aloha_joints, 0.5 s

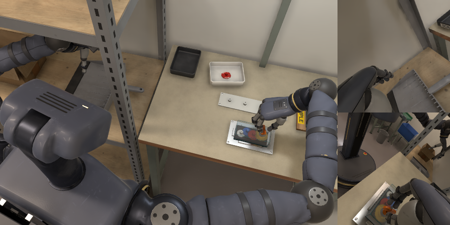R joints 92 60 -90 72 127 -97 -95, 510 -361 84, 0 0 -100, -35 94 0, 13, tips 15 32 124, 24 60 126, 6 61 125, -10 40 66, -21 39 59. L joints 64 68 -52 125 57 -89 59, 498 300 100, 0 0 -100, -98 -18 0, 96, tips 15 12 123, 21 -106 124, 4 -106 125, -12 -107 122, -28 -104 102. Torso joints 535. Camera -77 -306 982, 47 24 -85, 44 -90 0
[1.117, 1.182, -0.904, 2.177, 1.000, -1.548, 1.035, 1.00, 0.015, 0.012, 0.123, 0.021, -0.106, 0.124, 0.004, -0.106, 0.125, -0.012, -0.107, 0.122, -0.028, -0.104, 0.102, 1.614, 1.040, -1.562, 1.252, 2.222, -1.701, -1.658, 0.13, 0.015, 0.032, 0.124, 0.024, 0.060, 0.126, 0.006, 0.061, 0.125, -0.010, 0.040, 0.066, -0.021, 0.039, 0.059, 0.535]

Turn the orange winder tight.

[1.119, 1.181, -0.903, 2.178, 1.001, -1.550, 1.035, 1.00, 0.015, 0.012, 0.123, 0.021, -0.106, 0.124, 0.004, -0.106, 0.125, -0.012, -0.107, 0.122, -0.028, -0.104, 0.102, 1.620, 1.191, -1.589, 1.443, 2.198, -1.395, -1.288, 0.01, 0.015, 0.039, 0.124, 0.024, 0.050, 0.126, 0.006, 0.059, 0.125, -0.010, 0.041, 0.066, -0.021, 0.040, 0.059, 0.534]
